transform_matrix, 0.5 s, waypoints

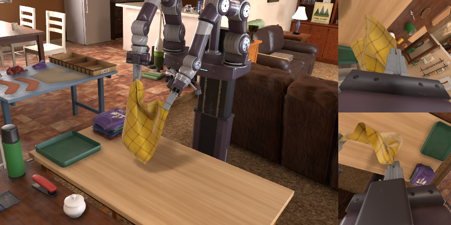R 514 -62 1256, 13 3 -99, 47 -88 4, 3. L 519 112 1175, 64 -11 -76, 68 55 48, 2. Base. Camera 1546 858 1711, -75 -53 -40, -60 80 5
right matrix: 0.871 0.474 0.128 0.514 0.474 -0.880 0.029 -0.062 0.127 0.036 -0.991 1.256; gripper: 0.003
left matrix: -0.366 0.679 0.636 0.519 0.827 0.551 -0.112 0.112 -0.426 0.485 -0.764 1.175; gripper: 0.002
base: 0.000 0.000 0.000

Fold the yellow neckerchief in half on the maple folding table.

right matrix: 0.684 0.716 0.144 0.515 0.720 -0.694 0.032 -0.074 0.123 0.082 -0.989 1.257
left matrix: -0.308 0.794 0.524 0.518 0.911 0.405 -0.079 0.122 -0.275 0.453 -0.848 1.202; gripper: 0.000
